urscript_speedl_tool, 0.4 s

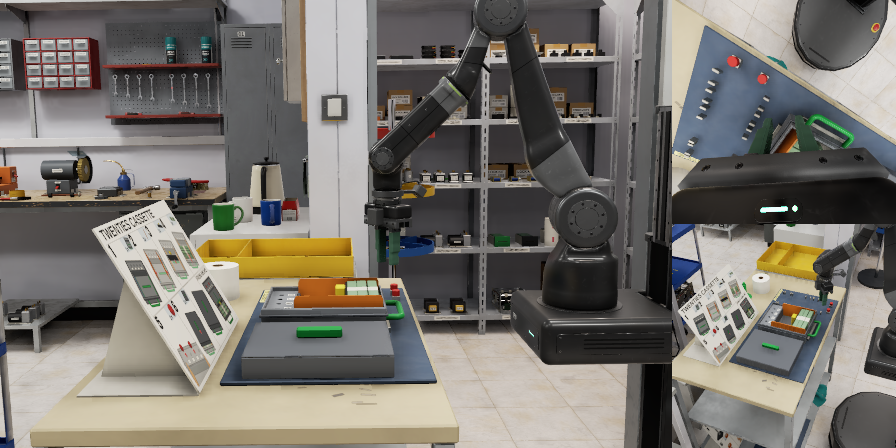R 110 290 1516, 0 100 0, 58 0 -81, 31. Base. Camera 413, 0 14 99, 100 1 0

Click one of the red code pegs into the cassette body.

speedl(in_tool([0.104, -0.076, 0.012, -0.01, 0.01, 1.14]), a=5)
rq_move(182)
set_base([0.000, 0.000, 0.000])
